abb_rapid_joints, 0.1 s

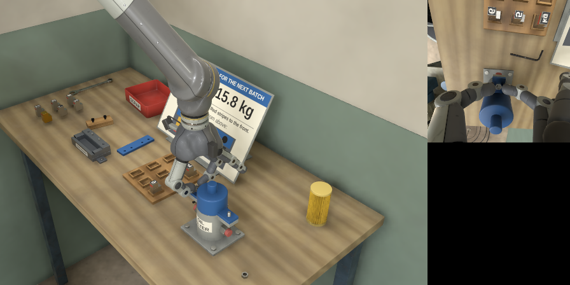R joints 7 59 -38 92 33 53 -80, 553 -328 102, 0 0 -100, 100 0 0, 11, tips 0 -18 158, 30 122 159, 0 16 160, -30 122 159. Torso joints 928. Base. Camera -11 -1001 818, 56 61 -56, 74 -68 0
MoveAbsJ [6.8,59.4,-37.9,92.0,33.1,53.4,-79.7], vmax, fine, tool0;
g_MoveTo 11.3;
Set_thumb [0.0,-18.4,158.3];
Set_index [30.3,121.7,159.5];
Set_middle [0.0,16.2,160.3];
Set_ring [-30.3,122.1,159.3];
Set_torso [927.8];
Set_base [0.0,0.0,0.0];

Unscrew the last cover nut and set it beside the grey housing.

MoveAbsJ [3.1,62.3,-43.9,91.7,38.3,57.7,-59.1], vmax, fine, tool0;
g_MoveTo 0.6;
Set_thumb [0.0,-12.1,158.3];
Set_index [30.3,124.8,156.5];
Set_middle [0.0,11.1,160.3];
Set_ring [-30.3,125.0,156.4];
Set_torso [926.6];
